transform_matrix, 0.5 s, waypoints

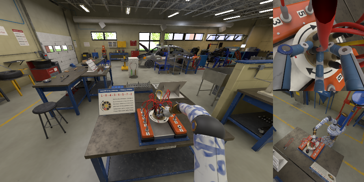R 718 130 173, 41 57 -71, 82 -57 2, 13, tips 0 -22 145, 9 5 142, -7 8 142. Base. Camera 29 174 752, 86 22 -46, 25 -97 0
matrix: 0.389 0.823 0.413 0.718 0.594 -0.567 0.571 0.130 0.704 0.023 -0.710 0.173; gripper: 0.013; thumb: 0.000 -0.022 0.145; index: 0.009 0.005 0.142; middle: -0.007 0.008 0.142
base: 0.000 0.000 0.000

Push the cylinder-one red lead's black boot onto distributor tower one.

matrix: 0.387 0.823 0.417 0.689 0.591 -0.568 0.573 0.090 0.708 0.025 -0.706 0.197; gripper: 0.015; thumb: 0.000 -0.021 0.146; index: 0.013 0.007 0.143; middle: -0.011 0.009 0.143
